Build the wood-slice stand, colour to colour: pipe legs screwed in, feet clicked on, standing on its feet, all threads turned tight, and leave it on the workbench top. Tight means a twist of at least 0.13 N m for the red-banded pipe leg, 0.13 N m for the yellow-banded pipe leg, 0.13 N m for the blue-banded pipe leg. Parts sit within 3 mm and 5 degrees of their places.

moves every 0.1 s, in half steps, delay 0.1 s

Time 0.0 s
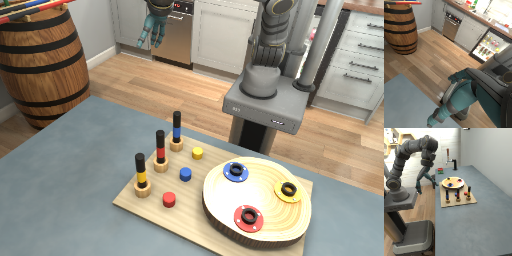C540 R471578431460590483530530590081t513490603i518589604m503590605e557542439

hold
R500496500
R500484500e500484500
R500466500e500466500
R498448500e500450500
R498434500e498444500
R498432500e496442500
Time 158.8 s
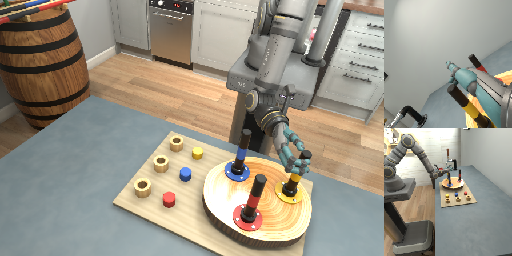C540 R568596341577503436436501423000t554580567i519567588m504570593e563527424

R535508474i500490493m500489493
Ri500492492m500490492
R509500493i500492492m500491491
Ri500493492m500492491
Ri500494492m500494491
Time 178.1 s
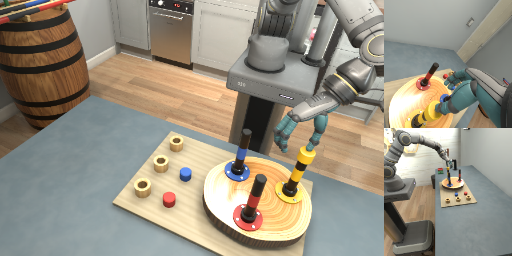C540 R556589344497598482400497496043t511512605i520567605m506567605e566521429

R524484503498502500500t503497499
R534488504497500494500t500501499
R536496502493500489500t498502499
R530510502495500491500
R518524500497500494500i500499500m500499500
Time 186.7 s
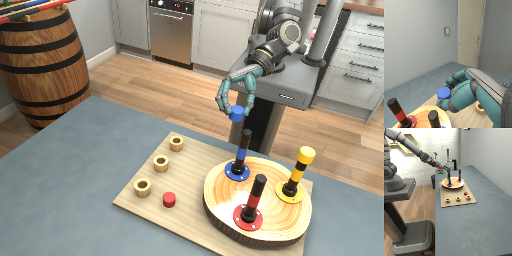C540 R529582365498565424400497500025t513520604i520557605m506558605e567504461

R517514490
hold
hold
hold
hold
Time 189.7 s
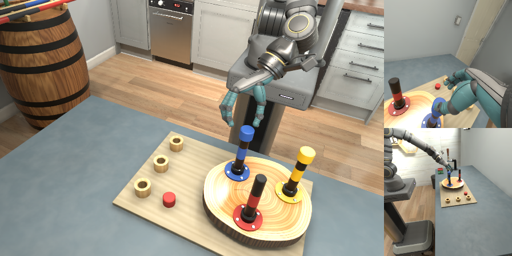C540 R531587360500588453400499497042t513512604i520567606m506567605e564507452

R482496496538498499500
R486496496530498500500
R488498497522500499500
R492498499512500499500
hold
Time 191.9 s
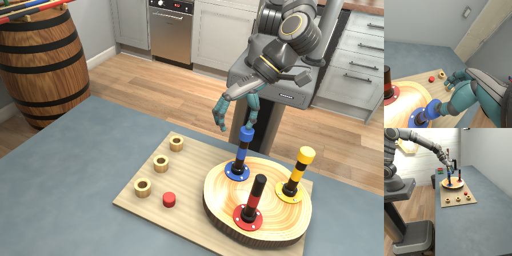C540 R527590360503597478400502496043t513512604i520567606m506567605e560511443

R497504494500500500500t498500502
hold
R497504494
hold
hold
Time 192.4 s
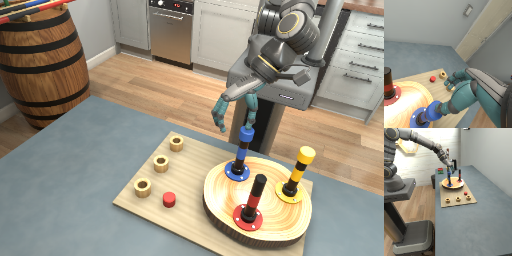C540 R527590359506597478400505495043t510511605i520567606m506567605e559511444

R502498502503502508500t502499500i500501500m500501500
R505492505505502511500t502498500
R518486504505502511500t502498500
R530484504
R536488502t501499499
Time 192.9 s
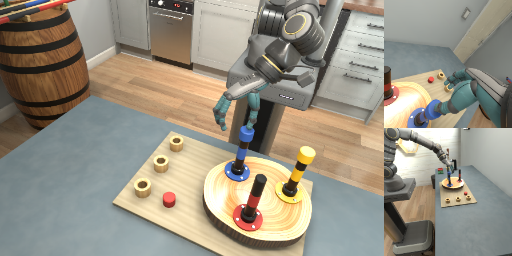C540 R528589359501598479400500496044t512511605i520568606m506568605e561511444

R538498503500500502500t500500499
R528514501
R514526502t500502500i500497500m500497500
R504538500t500508500i500491500m500492500
R498542500t500506500i500494500m500494500
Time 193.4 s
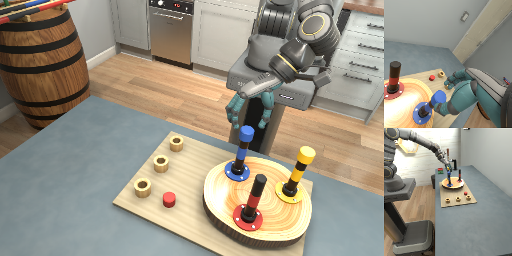C540 R534589360499598479400498496044t513511604i520567606m506567605e563511444

R498532500t500506499i499498499m500498499
Rt500501500i500497500m500498500
Rt500503500i500495500m500495500
Rt500503500i500496500m500496500
Rt500504500i500497500m500496500
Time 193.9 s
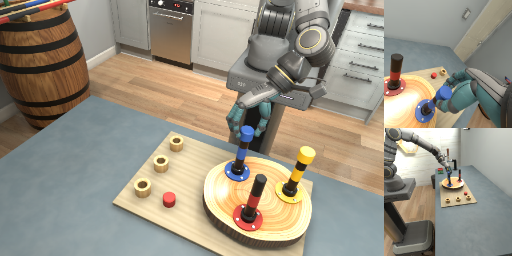C540 R534594360499598479400498496030t513518604i520559605m506560605e562512442

Rt500501500i500499500m500499500
R500496500t500504499i500497499m500498499
R500492500t500508498i499495498m499496498
Rt501510498i499494499m499495498
hold
Ri499494499m500494499
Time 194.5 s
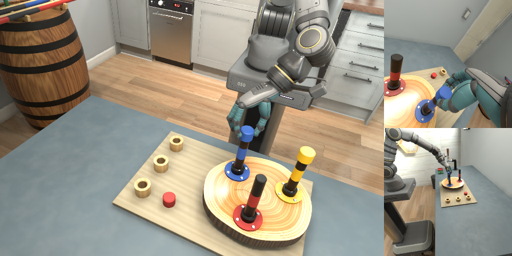C540 R534594360499598480400498496025t513520604i520557606m505558605e562512442

R498494502t501510498i499493498
hold
Rm500494498
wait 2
Rt500505499i500497499m500497499
Rt500501500i500501500m500500501
Rt500499500m500501500
R500494500t500498500i500502500m500502500
R500488500t500498500i500502500m500502499
R500476500t500497500i500503500m500503500
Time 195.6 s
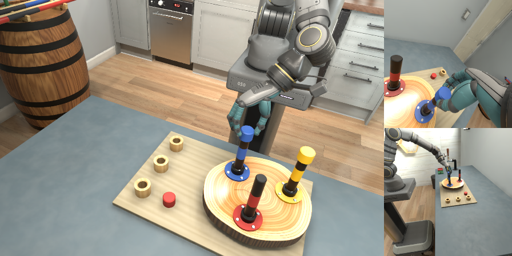C540 R534593360499598479400498496028t512518605i520559605m505559606e562512442

R500456502t500492500i500508500m500508500
R498442502t500498500i500502500m500502500
R486450498496502503500t500494500i500506500m500506500
R472468497489506507500i500505500
R448488494480510512500
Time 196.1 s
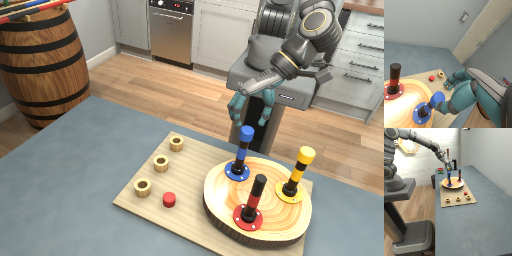C540 R534585360499598479400498496039t512513605i520564605m505565606e563510445

R431496491474512515500i500502500
R415500489468514518500
R406504490465516520500
R402514490461516519500
R402526492460516517500
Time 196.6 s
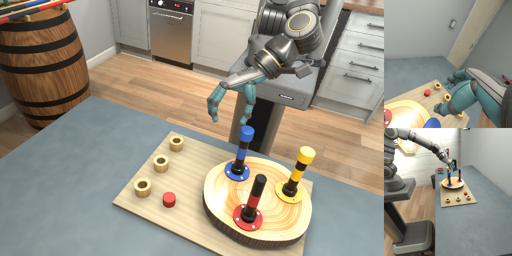C540 R521584357487592463401488506046t512510605i520569605m505568606e562510445

R404548494458514513500
R409572499457510509500
R423598503460504501500
R440618509463498493500
R456630513467494486500
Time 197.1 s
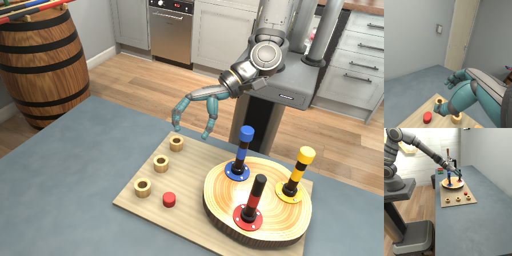C540 R502593355475577441403483519046t512510605i520569605m505568606e558515439

R464632514470492482500
R473624507476492485500
R480608500481494488500
R487586490487496492500
R492564487
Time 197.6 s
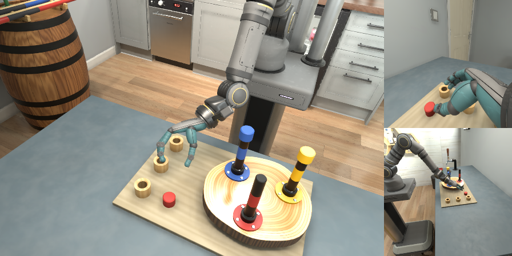C540 R495618357485566427401496517046t512510605i520569605m505568606e547527429

R496540487
hold
hold
hold
hold
